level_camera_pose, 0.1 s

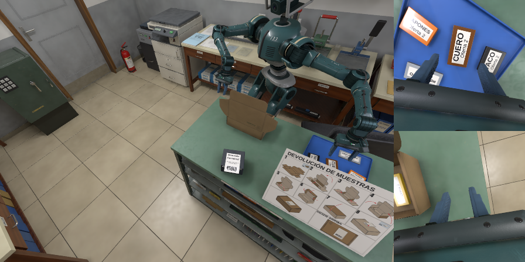R 93 795 1003, -22 94 -27, -79 -1 61, 36. L 648 846 480, -9 98 -17, -92 -1 40, 75. Base. Camera 1786, -8 76 64, 100 10 0
R523699501478594473421499561036 L662711370491598483408499540075 B500500500

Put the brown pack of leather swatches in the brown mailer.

L660722367492598483408499538074
